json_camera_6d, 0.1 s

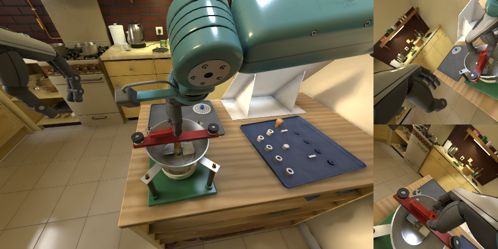R -27 8 333, -2 78 63, -22 -62 75, 17, tips 16 30 125, 24 62 125, 7 63 125. L -235 -41 248, 1 74 68, -17 67 -73, 36, tips 15 -21 124, 24 -72 125, 7 -72 125. Base. Camera 1300, 0 -74 -67
{"right": {"position": [-0.027, 0.008, 0.333], "rotation": [-0.975, 0.121, -0.185, -0.220, -0.618, 0.755], "gripper": 0.017, "thumb": [0.016, 0.030, 0.125], "index": [0.024, 0.062, 0.125], "middle": [0.007, 0.063, 0.125]}, "left": {"position": [-0.235, -0.041, 0.248], "rotation": [0.985, 0.112, -0.130, -0.172, 0.667, -0.725], "gripper": 0.036, "thumb": [0.015, -0.021, 0.124], "index": [0.024, -0.072, 0.125], "middle": [0.007, -0.072, 0.125]}, "base": [0.000, 0.000, 0.000]}

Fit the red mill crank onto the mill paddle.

{"right": {"position": [-0.027, 0.010, 0.335], "rotation": [-0.975, 0.121, -0.185, -0.220, -0.619, 0.754], "gripper": 0.002, "thumb": [0.017, 0.047, 0.119], "index": [0.023, 0.054, 0.123], "middle": [0.006, 0.056, 0.122]}, "left": {"position": [-0.235, -0.041, 0.248], "rotation": [0.985, 0.112, -0.130, -0.172, 0.667, -0.725], "gripper": 0.036, "thumb": [0.016, -0.021, 0.124], "index": [0.024, -0.072, 0.125], "middle": [0.006, -0.072, 0.125]}, "base": [0.000, 0.000, 0.000]}
